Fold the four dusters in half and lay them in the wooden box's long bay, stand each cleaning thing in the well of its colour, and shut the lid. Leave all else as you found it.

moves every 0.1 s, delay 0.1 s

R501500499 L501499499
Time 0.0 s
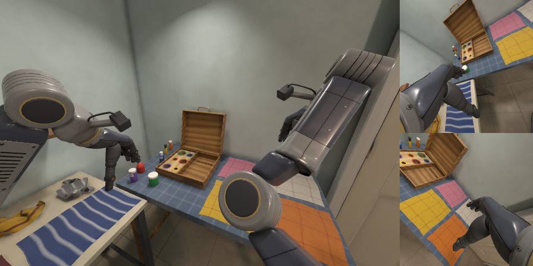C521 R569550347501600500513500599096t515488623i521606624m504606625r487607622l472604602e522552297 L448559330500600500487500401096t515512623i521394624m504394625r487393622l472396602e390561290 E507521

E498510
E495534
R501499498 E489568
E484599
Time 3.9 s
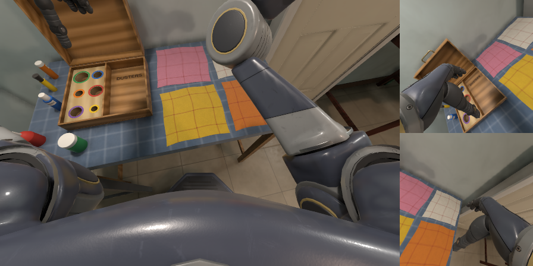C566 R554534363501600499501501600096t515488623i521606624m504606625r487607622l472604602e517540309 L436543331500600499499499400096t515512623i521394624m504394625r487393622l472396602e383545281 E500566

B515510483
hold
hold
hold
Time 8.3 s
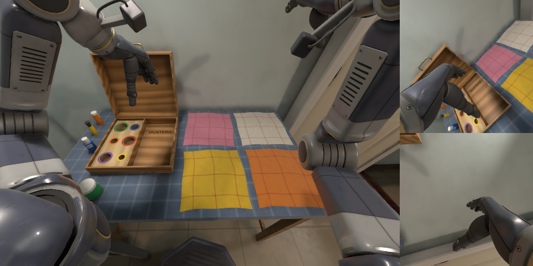C546 R559517354544558569449453572096t515488623i521606624m504606625r487607622l472604602e575570298 L461549339500600500475500403096t515512623i521394624m504394625r487393622l472396602e399551307 E514546

R449569488485475488500e531517483
R454577480482475491500e528517482
R459580472479476494500e526517481
R465579463477478496500e523515481
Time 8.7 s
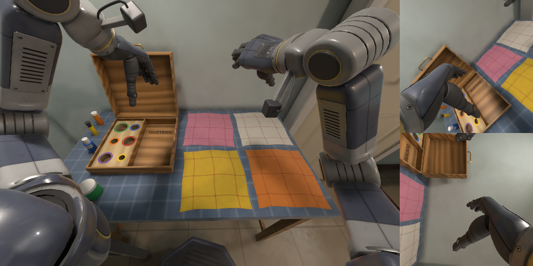C546 R533552348527568568416483551096t515488623i521606624m504606625r487607622l472604602e591579289 L461549339500600500475500403096t515512623i521394624m504394625r487393622l472396602e399552307 E514546

R471575455476480498500e520513481
R477568450475482500500e518513482
R482560447475484501500e515512483
R485551447476486502500e513510484
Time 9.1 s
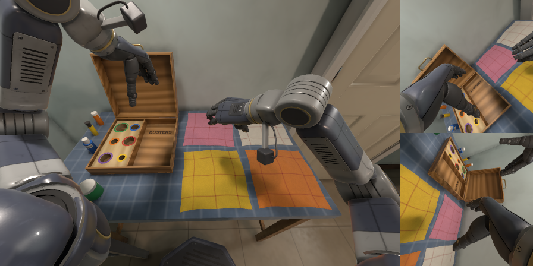C546 R521582331514586549405498530096t515488623i521606624m504606625r487607622l472604602e598583283 L461550339500600500475500403096t515512623i521394624m504394625r487393622l472396602e398552307 E514546

R488541448477488503500e512509485
R492532452479491503500e510508487
R494524458482493503500e509507488
R495517464486494503500e506505490
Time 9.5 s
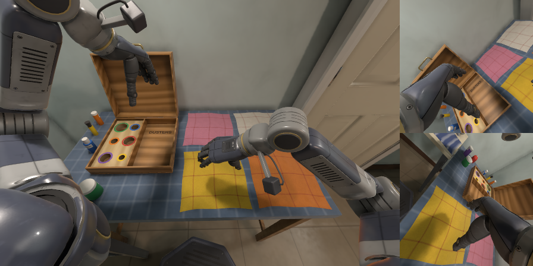C546 R515603305504599515401502511096t515488623i521606624m504606625r487607622l472604602e604587275 L461549339500600500475500403096t515512623i521394624m504394625r487393622l472396602e398551307 E514546

R497511472489495502500e504504493
R498507481492497501500e502503496
R499504489496499501500e501502497
hold
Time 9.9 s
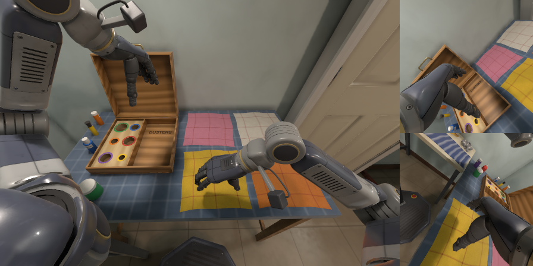C546 R513608294500600501400500504096t515488623i521606624m504606625r487607622l472604602e605589273 L461550339500600500475500403096t515512623i521394624m504394625r487393622l472396602e398552307 E514546

R501499499499500500500
hold
hold
hold
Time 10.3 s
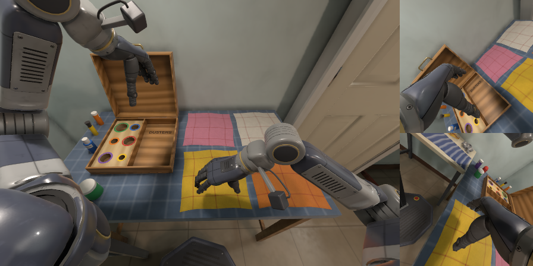C546 R513608293500600499400500504096t515488623i521606624m504606625r487607622l472604602e605589273 L461549339500600500475500403096t515512623i521394624m504394625r487393622l472396602e398552307 E514546

R500500499
hold
R500499498
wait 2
Rt500501500i500499500m500499500r500499500 L501500499t500499500i500501500m500501500r500501500
L506503499500503500500e498499498
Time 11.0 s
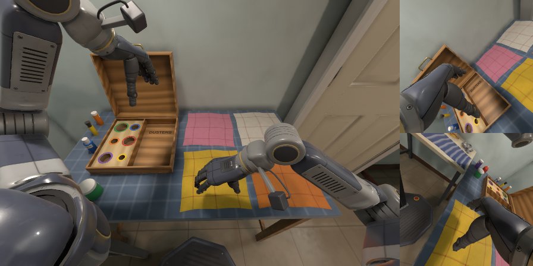C546 R513608293500600500400500504096t515488623i521606624m504606625r487607622l472604602e605589273 L461549339500600500475500403096t515512623i521394624m504394625r487393622l472396602e399552307 E514546

R501500499i500498501r500498500l500498501 L512507499500507500500i500502501r500502500l500502501e500499499
Rt500501501m500498500 L518511499500510500500t500499501m500502500r500502500e497499497
R501501499t500503501i500497501m500496500r500497500l500498501 L523515500500512500500t500497501i500503501m500504500r500503500l500502501e498497497
R500502499501500500500l500499501 L525518500500514500500l500501501e498502499
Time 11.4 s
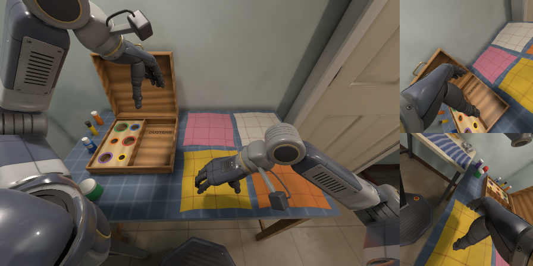C546 R513608293500600499400500504096t515489623i521604625m504605625r488604622l472602603e605589273 L467553339500600499464499407096t515511623i521396625m504396625r488396622l472398603e397551306 E514546

R500502499t500504501i500497500m500496500r500496500 L527520500501515499500t500496501i500503500m500504500r500504500e499504500
R500503499t500505501i500498500m500499500l500498501 L526522500501516499500t500495501i500502500m500501500l500502501e503509504
R500504499t500512502i500494501m500497500r500496500l500496502 L525523500500516500500t500488502i500506501m500503500r500504500l500504502
R501504499t500503500i500499500m500499500 L525525500500515500500t500497500i500501500m500501500
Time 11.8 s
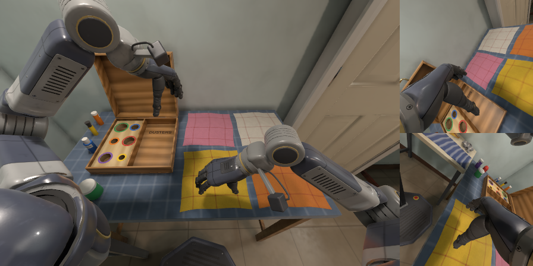C546 R513609293500600500400500504091t515494625i521600625m504601625r488600622l472600604e605590272 L478563340500600500443500418091t515506625i521400625m504399625r488400622l472400604e399555308 E514546

R501504499t500510502i500494501m500496500r500496500l500497502 L524526501500515500500t500491502i500506501m500504500r500504500l500503502
R500505499t500495499i500499499l500501500 L523526500500516499500t500505499i500501499l500499500
R500505499t500497499i500497499m500495500r500496500l500498501 L521526500500516499500t500503499i500503499m500505500r500504500l500502501
R500505499i500499499m500496500l500497501 L520527500501515500500i500501499l501503501e509521506
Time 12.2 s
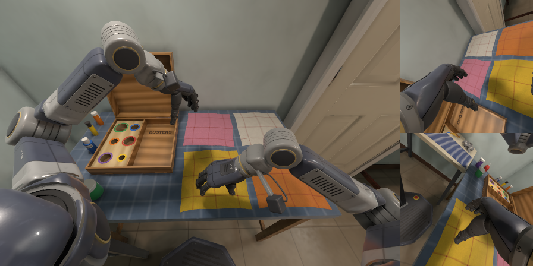C546 R513611293500600500400500504080t515500626i521595626m504597625r488596622l472598606e605592271 L489575340500600499425500434081t515500626i521405626m504403625r488404622l472402606e404565312 E514546

R500506499t500499499i500497500m500495500r500496500 L520528500501515500500t500501499i500503500m500505500r500503500e509519505
R500506499t500503499l500498501 L519529500500516500500t500497499m500503500l500503501e509521504
R500506499i500497500m500497500r500497500l500497501 L518529500500516500500i500503500m500504500r500503500l500503501e511522504
R501507499t500504500m500498500 L517530500501513500500t500496500m500502500e511521503
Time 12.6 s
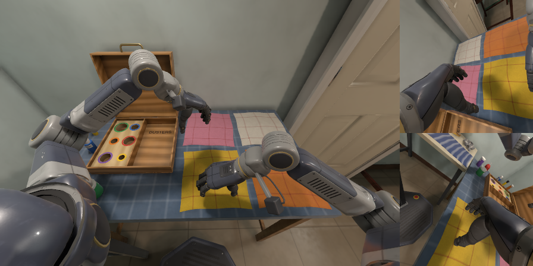C546 R513614293500600500400500504078t515499624i521592625m504592625r488592622l472595607e605593270 L497587341499600500411499453078t515501624i521408625m504408625r488407622l472406607e408573314 E514546

R500507499t500505500i500497500m500497500r500497500l501497501 L517531500501511499500t500495500i500503500m500503500r500503500l500503501e509520501
R500508499t500510501i500495501m500497500r500498500 L516532500500510499500t500490501i500505501
R500509499t500503500i500497500m500497500r500497500l500498501 L515534500500509500500t500497500i500503500m500503500r500503500l500502501
R500511499t500505500i500497500 L514536500500509500500t500495500i500503500
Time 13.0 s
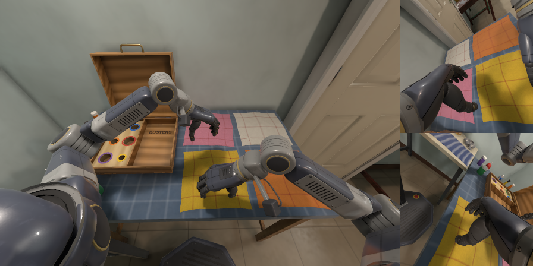C546 R513618293500600500400500504066t515507625i521587626m504588625r488589622l473591608e605595268 L504602341500600500405500469066t515493625i521413626m504411625r488410622l472409608e412582314 E514546

R500511499t500511500i500494500m500496500r500498500l500498501 L513537500500509500500t500489500i500506500m500504500r500503500l500502501
R500511499t500501500i500499500m500499500 L511536500500508500500t500498500i500501500m500501500e507517497
R500511499t500505500i500496500m500497500r500499500l500498500 L510533499501507500500t500495500i500504500m500503500l500502500e506514497
R500509499t500495500i500502500m499500500l500501500 L508526499501505500500t500505500i500498500m499500500l500501500e506513497
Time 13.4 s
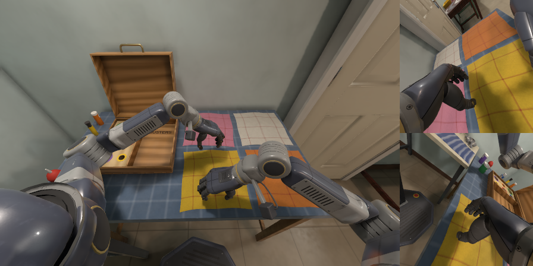C546 R513622293500600500400500504056t515513625i521583626m504585625r488587622l472589609e605598266 L509616342500600499402499481056t515487625i521417626m504414625r488413621l472411609e415589313 E514546

R500506499i500502500m499500500l500499500 L505519500500504500500i500498500e505510498
R500503499m500501500 L502510500m500499500e502505499
Rl500499500
L500499499
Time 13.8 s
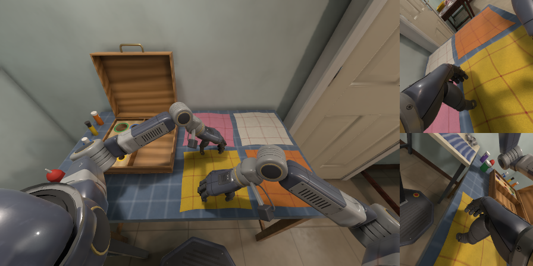C546 R513625293500600500400500504061t515509625i521585626m504585625r488587622l472588609e605599264 L512625342499600500401499487061t515491625i521415626m504414625r488414622l472412609e417593312 E514546

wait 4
L500499498
hold
L500499499
hold
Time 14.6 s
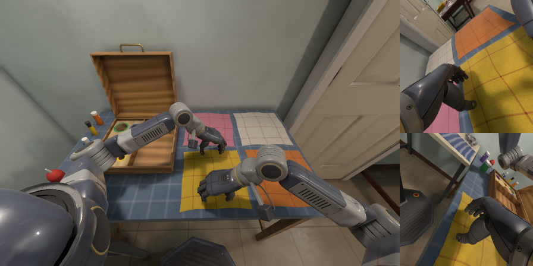C546 R513625293500600500400500504062t515509625i521585626m504586625r488587622l472588609e605599264 L512625342500600500401499487062t515491625i521415626m504414625r488414622l472412609e417593313 E514546

hold
R500502499 L500502499
R499504499 L500504499
R499505499 L500505500500500499500
R500505499 L500505500
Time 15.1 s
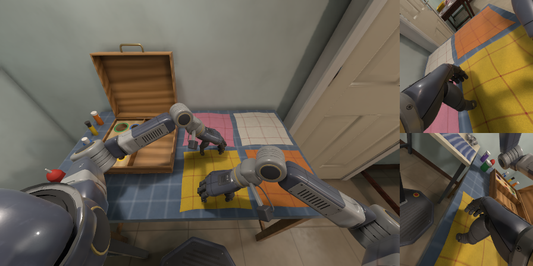C546 R513627293500600500400500504062t515509625i521585626m504586625r488587622l472588609e605600264 L512626342500600500401500487062t515491625i521415626m504414625r488414622l472412609e417594312 E514546

R500505499 L500505499
R499505499 L500505499501501500500
hold
hold
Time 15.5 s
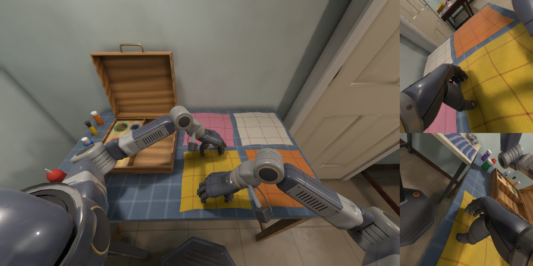C546 R513629293500600500400500504062t515509625i521585626m504586625r488587622l472588609e604601263 L512628342500600500401500488062t515491625i521415626m504414625r488414622l472412609e417595311 E514546

hold
R500500499 L500500499
R500502499 L500501499
R500504499 L500501499
R500504499 L500501499
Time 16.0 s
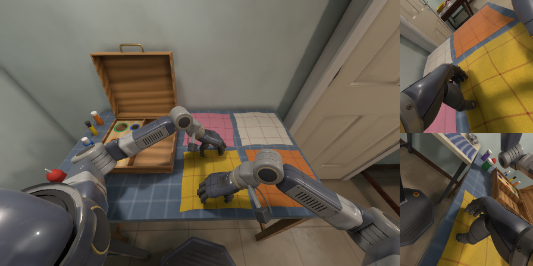C546 R513629293500600500400500504062t515509625i521585626m504586625r488587622l472588609e604601263 L512629342500600500401500488062t515491625i521415626m504414625r488414622l472412609e417595311 E514546

R500504499 L500501499
R500505499 L500502500
Rt500500499 L500502500
R501504499 L500502499
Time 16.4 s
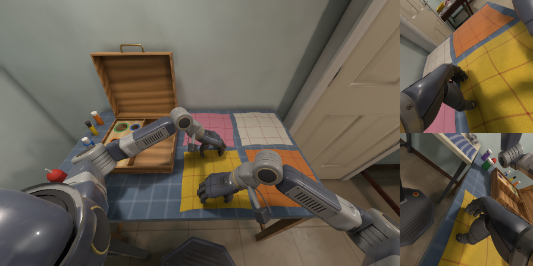C546 R513630293500600501400500505062t515508625i521585625m504585625r488587622l472588609e604602263 L512630342500600500401501487062t515491625i521415626m504414625r488414622l472412609e417596311 E514546

L500503500
Lt499501499
R500503499t500505500i500499500m500499500r500493500l500494500 L500502500t500496500i500502500m500501500r500506500l500506500
Rt500512500i500495500m500497500 Lt500484499i500508500m500505500r500507500
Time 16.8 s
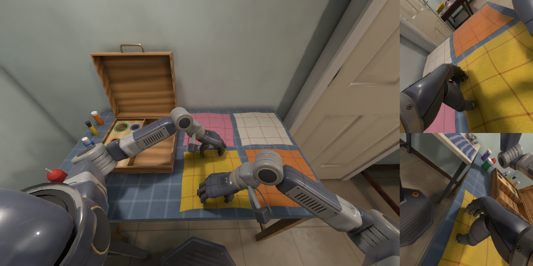C546 R513630293499600501400499505062t515508624i521585625m504585625r488585622l472587609e604602262 L512630342501600501401501488062t515492624i521415626m504415625r488415622l472414609e417596311 E514546

Rt501519499i500491500m500496500 Lt501472496i500514499m500508499l500505500
Rt501520499m500495500 Lt501473496i500514499m500508499r500503500l500502500
Rt502527495i500486498m500492499r500498500l500498500 Lt502478495i500515498m500510499r500507500l500507500
R500504499t502522496i500486498m500492499r500496500l500496500 Lt500494499m500508500r500510500l500510500
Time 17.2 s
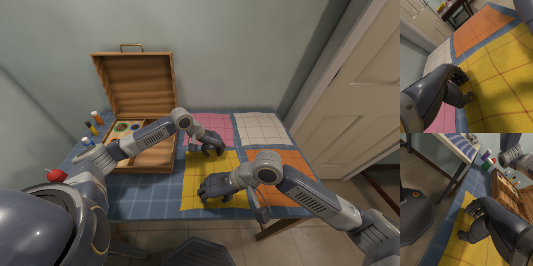C546 R513630293500600501400500504041t515524623i521580625m504580625r488580622l472582609e604602262 L513630342501600500401501487026t516465621i521424625m504424624r488422622l472420609e417596311 E514546

Rt501514497i500487498m500492499r500493500l500493500 Lt500501501i500509499m500505500r500507500l500507500
Rt500500501i500490499m500494500r500492500l500492500 Lt499511503i500499500m500499501r499500500l500499500
Rt499494502i500492500r500493500l500493500 Lt499518503i500492501m500494501r500494500l500493500
Rt499492502i500494500r500495500l500495500 Lt499518502i500490501m500493501r500493500l500493500
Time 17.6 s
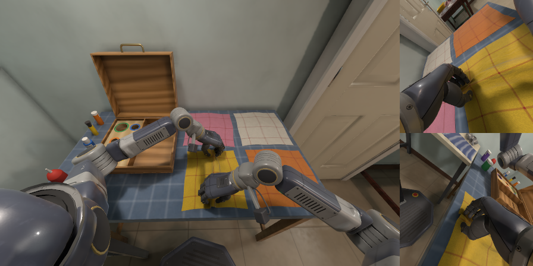C546 R512630293499600501400499504023t516536621i521575625m504573624r488572622l472574609e605602262 L513630342501600500401501487024t516469622i521431624m504428624r487427622l472425609e417596311 E514546

R503504499t499493502m500499501r500497500l500497500 L500501499t499514501i500490501m500493501r500495500
Rt500495502i500495500 Lt499512501i500491501m500494501
Rt500495501i500496500 Lt500510501i500493501
Rt500495501r500499500l500499500 Lt500508501i500494501m499496501
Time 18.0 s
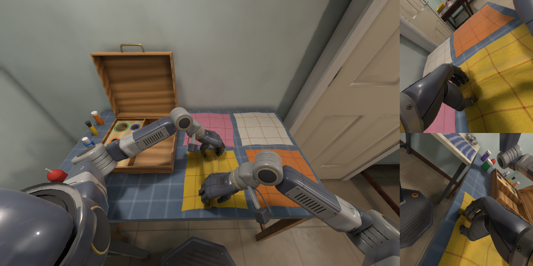C546 R512630293499600501400499505028t515530623i521575625m504571625r488568622l472570609e605602262 L512630342501600500401501487047t515484624i521422625m504422625r487421622l472420609e417596311 E514546

Lt500498500i500501500m500500501r500506500l500506500
Rt500493501i500498500m500502500r500503500l500503500 Lt501489499i500505499m500503500
Rt500490501i501500500m500504500r500508500l500508500 Lt501479497i500510499m500505499
Rt500489501i500501500m500504500r500509500l500508500 Lt502474494i500513498m500507498
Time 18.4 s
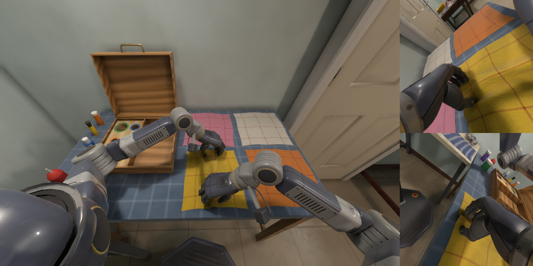C546 R512630293499600501400499505032t515527623i521575625m504573625r488571622l472573609e605602262 L512630342501600501401501487037t515476623i521426625m504422625r487427622l472425609e417596311 E514546

R503504499t500488501m500504500 L500502499t501485497i500508499m500507499r500502500l500502500
Rt499488501 L499502499t500497500m500505500r500505500l500504500
Rt499491502i500496500m500500501r500498500l501499500 L499502499t499504502i500503500r500504500
Rt500500501i500498500m500499500r500494500l501495500 Lt499510503i500500501m500500501r500501500l501500500
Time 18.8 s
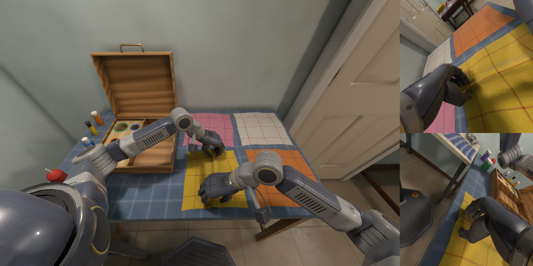C546 R512630293499600501400499505039t515522623i521576625m504576625r488576622l472578609e604602262 L513630342501600501401501487018t516463621i521430624m504429624r487431622l472429609e417596311 E514546

Rt501509499i500495499m500498499 Lt499514503i500497501m500498501r500496500l501496500
Rt501516497i500492499m500496499l500497500 Lt499514503i500496501m500497501r500495500l500495500
R502504500t501514497 Lt499510501i500495500
Rt501511498l500499500 Lt500510501m500497501
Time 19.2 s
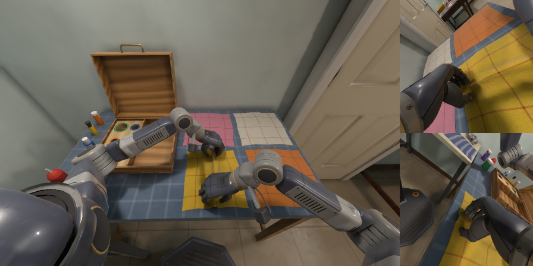C546 R512630293499600501400499504025t516534622i521575625m504572624r488571622l473573609e604602262 L512630342501600501401501487029t515473624i521430625m504428625r487427622l472424610e417596311 E514546

Rt500501500m500498500r500498500l500497500 Lt500511501i500495501
Rt499496502i500494500r500497500 Lt500511501i500496501m500497501
Ri500495500 Lt500501500i500499500m500499500r500506500l500506500
Rt499493502m500500501r499500500l500501500 Lt500493499i500503499m500502499
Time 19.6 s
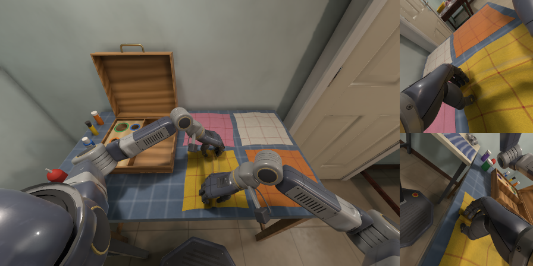C546 R512630293499600501400499504024t516534623i521574625m504570624r488569622l473570609e605602262 L512630342501600501401501487036t515478624i521427625m504427625r487426622l472424609e417596311 E514546

Rt500491501i500497500m500501501r500503500l500503500 Lt501485497i500506499m500503499
Rt500490501 Lt502478495i500510498m500505499
Rt500498501i500498500r500498500l500497500 Lt503472490i500515496m500507498
R502505499t500505500i500496499m500499500 Lt502478491i500516496m500508498r500502500l500502500
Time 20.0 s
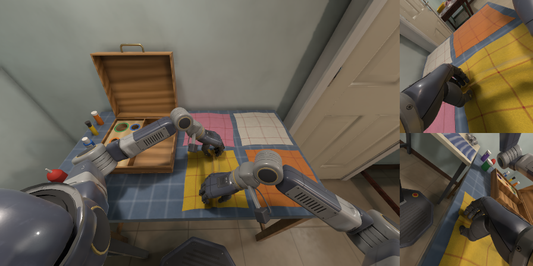C546 R512630293499600500400499504029t515528623i521574626m504571625r488570622l473572609e604602262 L513630342501600500401501487009t517457619i521434623m504432624r487432622l472430610e417596311 E514546

R502504499t501513497i500492498m500497499l500497500 Lt500491497i500509498m500506499r500503500l500504500
Rt501519495i500488498m500495499 Lt499503503i500503501m500502501r500504500
Rt501515496i500491499 L499502500t499509505i500501501r500504500l501504500
Rt500505499i500495500r500499500l500499500 Lt498510505i500500501m500501501r500504500l501504500
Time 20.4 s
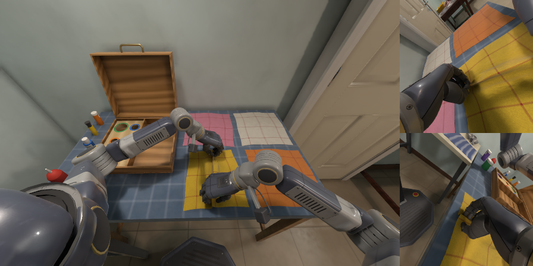C546 R512630293499600501400499504012t516542621i521569625m504568624r487567622l472569609e604602262 L512630342501600500401501487000t517451617i521439623m504437623r487436622l472433610e417596311 E514546

Rt500496502r500497500l500497500 Lt499509504i500499501m500501501r500504500l500504500
R502504499t499493503i500498500 Lt499507503i500498501
Lt500505502m500500501r500501500l500501500
Rt499493502m500500501r500501500l500501500 Lt499507502i500497501m500499501r500497500l500497500
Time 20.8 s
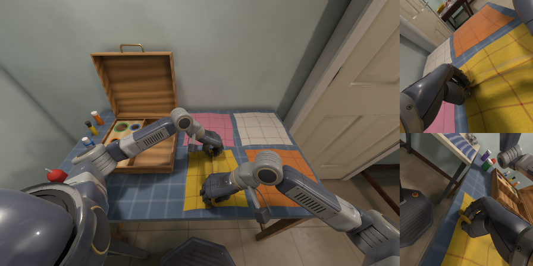C546 R512630293499600501400499505013t516540622i521568625m504566624r487565622l472567609e604602262 L512630342501600501401501488009t516462622i521439624m504437624r487440622l472438610e417596311 E514546

Rt500490502r500502500l500502500 L499502499t499509501i500495501m500497501r500494500l500494500
Rt500489502i500498501r500502500 Lt499510501r500494500l500494500
Rt500488502m500501501 Lt500509501i500495501m500497501
Rt499488502i500498501l500501500 L500503500t500508501i500495501
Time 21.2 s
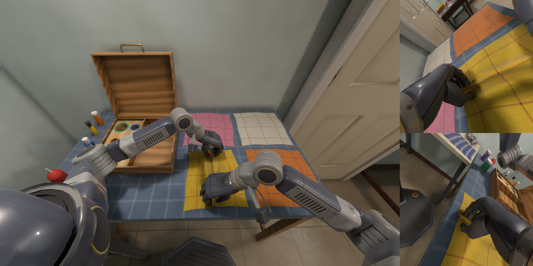C546 R512630293499600501400499505017t515534623i521567625m504565625r487566622l472568609e605602262 L512630342501600501401501487017t515468623i521437624m504435625r487434622l472432610e417596311 E514546

Rt500496501i500499500r500495500l500496500 Lt500499501i500498501m500499501r500505500l500505500
R503504500t500505499i500496499m500498499l500495500 L500502500t501491499i500502500m500501500
Rt501512497i500493498m500496499 Lt502482495i500507498m500504499
Rt501515495i500490497m500496498 Lt502478492i500510497m500506498r500502500l500502500
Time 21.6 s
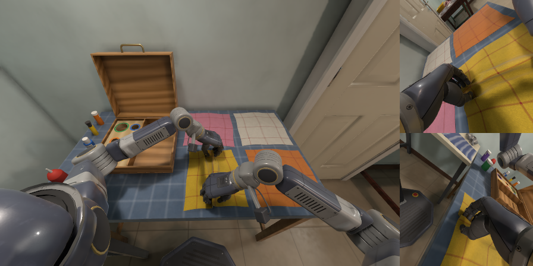C546 R513630294499600500400499504019t515532623i521568626m504565625r487562622l472564609e605602262 L512630342501600500401501488015t515466623i521437625m504435625r487438622l472436610e417596311 E514546

R502504499t502522492i500485496m500494498r500499500 Lt502479491i499513496m500507498r500502500l500502500
Rt503522489i499481494m500493497l500499500 L499502499t501488495i499510497r500502500
Rt502516492r500499500 Lt501491496i499509497r500502500l500502500
Rt502511495i499486496m501495499r500498500l500498500 Lt501496499i500508498r500503500l500503500
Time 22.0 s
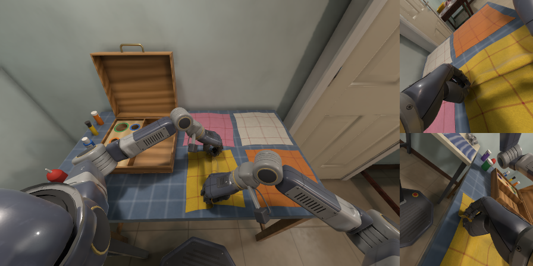C546 R512630293499600500400499504000t516550618i521563624m504560623r487561622l472563609e604602262 L513630342501600500401501487000t516450618i520441624m504440623r487440622l472438610e417596311 E514546

R502504499t501507497i500487496m501496499r500498500l500498500 Lt501500501i500505499m500502500
Rt501504499i500489497m500497500r500498500l500498500 Lt500504503i500503500m500501501
Rt500501501i500491498r500498500l500498500 Lt500506503i500502500r500502500l501502500
Rt500497502i500493499m500498500 L499503499t500507503i500501500
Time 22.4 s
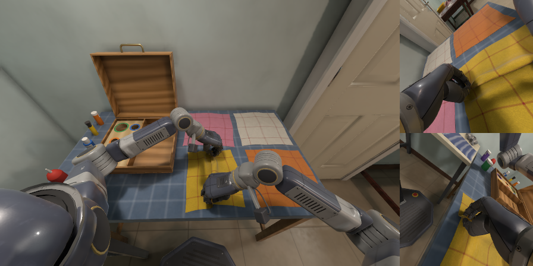C546 R512630293499600501400499505000t516549619i521563625m504560624r487559622l472560609e604602262 L513630342501600501401501487000t516453621i521442624m504442624r487443622l472441610e417596311 E514546

Rt500503499i499490497m501496499r500498500l500498500 Lt500505502r500502500l500502500
R503505499r500498500 L499503499t500504501
Rt502513494i499486495m500494498 Lt501496498i500504499m500502500
Rt503518490i500482494m500493497 Lt502486494i500508497m500504499
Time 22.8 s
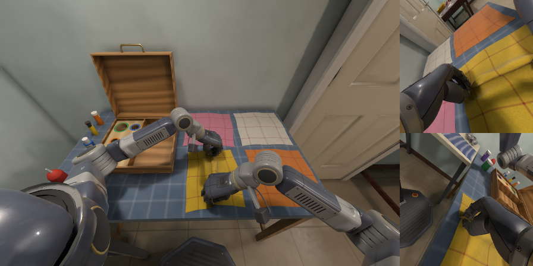C546 R512630293499600501400499504000t516548620i520562625m504559624r487557622l472559609e604603262 L513630342501600501401501487000t516457622i521442624m504442624r487445622l472443610e417596311 E514546

R503504500t503519490 L499502499t503480491i499512496m500506498
Rl500499500
Rt503521488i498479492m501492497r500499500 L499503499t503480488i499515494m501507497
R503505498t503522486i498478491m501491496r500498500l500498500 Lt504478487i500517493m501507498r500501500l500501500
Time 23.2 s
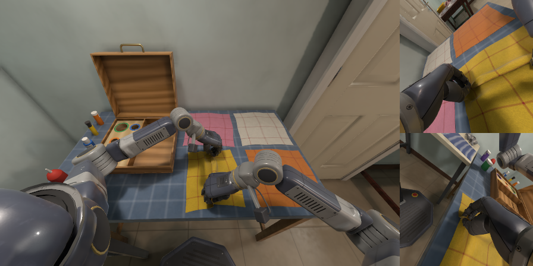C546 R512630294499600501400499505000t517549620i522562625m504558624r487556622l472558609e604602262 L513630342501600500401501488000t515450620i520443624m504445623r487445622l472443610e417596311 E514546

Lt504478487r500502500
Rm500491496 L500502499i498518492m500507497l500502500
Rt503522487 Lt504477487i496518492m500507497r500502500
Lm500507497l501502500
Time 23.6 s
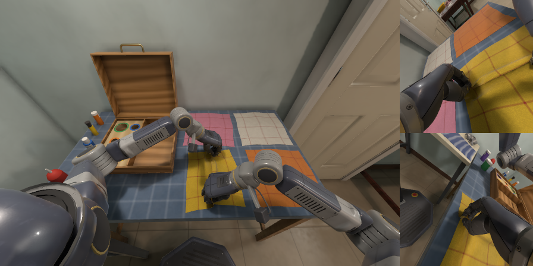C546 R512630294499600501400498505000t517550619i523562625m504558624r487555622l472556609e605602262 L513630342501600500401501487000t513448619i518444624m504446623r487447622l472445610e417596311 E514546

R503504497 Li502519492
Lr500501500
R501500499500500500500m501491496 L501500499500500500500t503510506i504501501m500501502r500504500l500504500
Lt502508506i503503501m500502502r500505500l500505500
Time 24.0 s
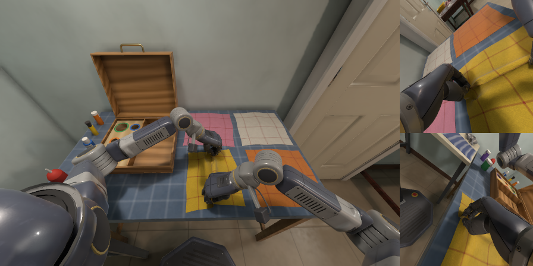C546 R512630294499600501400499505000t517550619i523562625m504558624r487555622l472556609e605602262 L513630342501600500401501487000t513448619i518444625m504446624r487448622l473446610e417596311 E514546

Rt503522486 Li502504500m500503501
R500500499 L500501498t501502503i501507500m500505500
Li500508498m500506499
Li500509498
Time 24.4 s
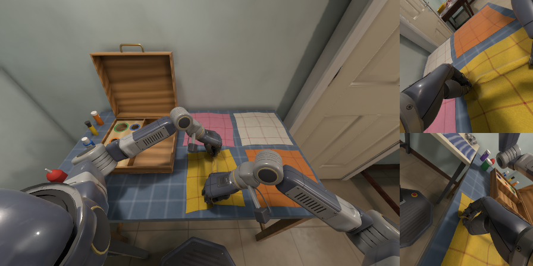C546 R512630294499600501400498505000t517550620i523562625m505558625r487555622l472556609e604603262 L513629342501600501401501487000t514450624i522444627m503448627r487453622l473451610e417596311 E514546

Lt502493497i499510496m501505497
Lt504478490i498517493m501508495
Lt506465481i497524489m502512493
Lt506465479i496525488m502513493
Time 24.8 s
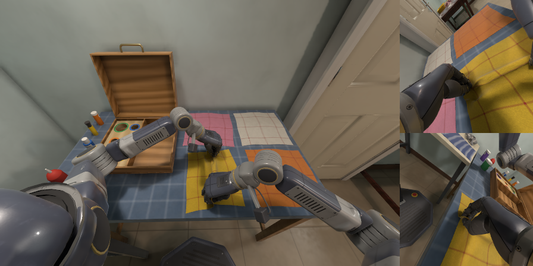C546 R512630294499600501400499505000t517550620i523562625m505558625r487555622l472556609e604602262 L513629342501600501401501487000t514447622i523446626m504449626r487453622l473451610e417596311 E514546

Lt506468480m501513493
hold
hold
hold
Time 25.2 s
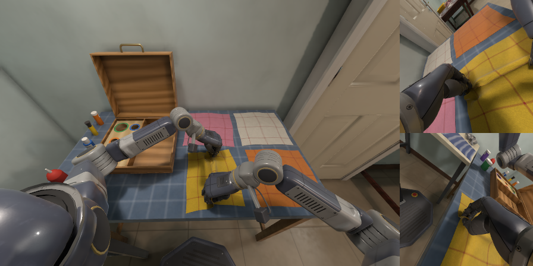C546 R512630294499600501400499505000t517550620i523562625m505558625r487555622l472556609e604602262 L513629342501600500401501487000t513442620i522448626m503453624r487453622l473451610e417596311 E514546

Lt507473483
Li496522489m502508495
Lt506479487i497520491m502506496r500499500l500499500
Lt504498498i498509496m501498500r500495500l500496500
Lt502516503i500497499m501491502r500490501l499493500
